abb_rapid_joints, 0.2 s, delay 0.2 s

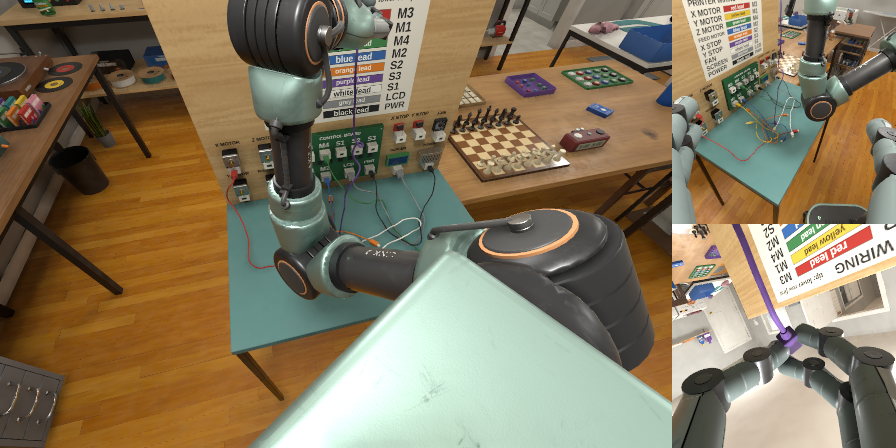R joints 45 -8 133 -72 -96 -71, 450 -432 602, 38 -90 -20, 90 31 31, 0, tips 0 -5 142, 12 16 148, -12 2 141. L joints -15 146 117 45 66 147, 431 128 554, 0 -96 -29, -100 0 0, 126, tips 0 75 145, 12 -74 147, -12 -74 147. Torso joints 791. Base. Camera 109 -51 747, 45 -43 -78, -68 -73 0
T_ROB_R: MoveAbsJ [44.7,-7.5,133.4,-72.3,-95.8,-71.2], vmax, fine, tool0;
T_ROB_R: g_MoveTo 0.0;
T_ROB_R: Set_thumb [0.0,-4.6,142.3];
T_ROB_R: Set_index [11.5,16.3,148.2];
T_ROB_R: Set_middle [-11.5,1.6,141.1];
T_ROB_L: MoveAbsJ [-14.7,146.2,116.7,44.5,65.8,147.5], vmax, fine, tool0;
T_ROB_L: g_MoveTo 126.1;
T_ROB_L: Set_thumb [0.0,75.1,145.5];
T_ROB_L: Set_index [11.5,-74.1,146.5];
T_ROB_L: Set_middle [-11.5,-74.1,146.5];
Set_torso [791.4];
Set_base [0.0,0.0,0.0];

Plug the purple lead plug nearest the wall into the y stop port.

T_ROB_R: Set_thumb [0.0,16.1,129.6];
T_ROB_R: Set_index [11.5,-15.1,132.5];
T_ROB_R: Set_middle [-11.5,-2.2,139.6];
Set_base [0.1,0.1,0.0];
